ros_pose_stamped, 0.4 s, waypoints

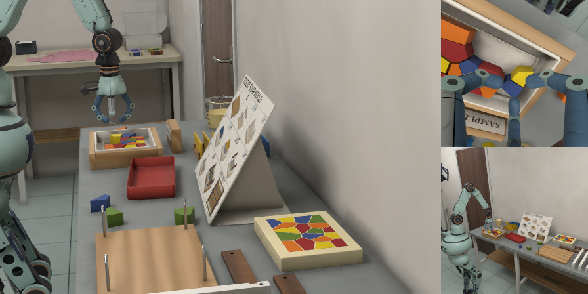R 343 -129 88, 1 1 -100, 13 99 1, 35, tips 0 -26 132, 23 13 133, -22 12 133. Base. Camera 185 -2310 586, 21 94 -26, 97 -23 -3
pose: {position: {x: 0.3435, y: -0.1285, z: 0.0881}, orientation: {x: 0.064, y: 0.998, z: 0.007, w: 0.004}}
gripper: {position: 0.0354}
thumb: {thumb_x: 0.0000, thumb_y: -0.0257, thumb_z: 0.1324}
index: {index_x: 0.0225, index_y: 0.0125, index_z: 0.1329}
middle: {middle_x: -0.0224, middle_y: 0.0123, middle_z: 0.1331}
base: {forward: 0.0000, left: 0.0000, turn_left: 0.000}

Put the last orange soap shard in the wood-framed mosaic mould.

pose: {position: {x: 0.3746, y: 0.0235, z: 0.0689}, orientation: {x: 0.175, y: 0.984, z: 0.002, w: -0.002}}
gripper: {position: 0.0352}
thumb: {thumb_x: 0.0000, thumb_y: -0.0253, thumb_z: 0.1325}
index: {index_x: 0.0226, index_y: 0.0126, index_z: 0.1328}
middle: {middle_x: -0.0225, middle_y: 0.0125, middle_z: 0.1330}
base: {forward: 0.0000, left: -0.0001, turn_left: 0.000}
